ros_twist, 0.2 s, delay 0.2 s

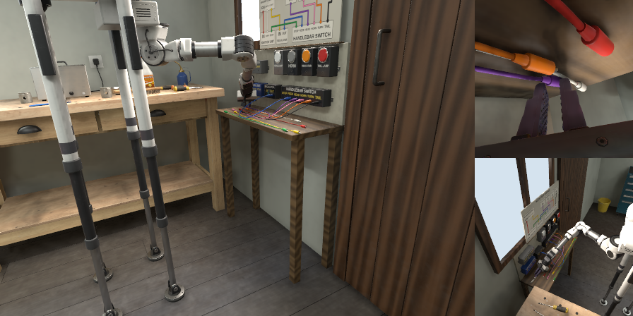R 817 221 782, 41 62 -68, -83 55 0, 15. Base. Camera -113 -1271 1061, 46 82 -33, 86 -50 -5

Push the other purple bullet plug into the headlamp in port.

twist: {linear: {x: 0.020, y: 0.003, z: 0.000}, angular: {x: 0.00, y: 0.00, z: 0.00}}
gripper: {position: 0.015}
cmd_vel: {linear: {x: 0.000, y: 0.000}, angular: {z: 0.00}}
